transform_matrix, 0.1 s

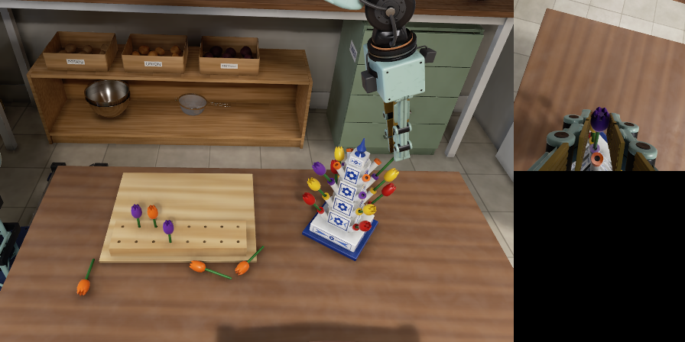R 1188 -241 263, 30 -4 -95, 6 -100 6, 23. Base. Camera 792 -1002 870, 8 74 -66, 100 -6 5
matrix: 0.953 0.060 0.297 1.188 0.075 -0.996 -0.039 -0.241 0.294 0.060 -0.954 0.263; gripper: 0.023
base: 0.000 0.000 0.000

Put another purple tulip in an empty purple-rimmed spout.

matrix: 0.953 0.060 0.297 1.181 0.075 -0.996 -0.039 -0.243 0.294 0.060 -0.954 0.253; gripper: 0.017
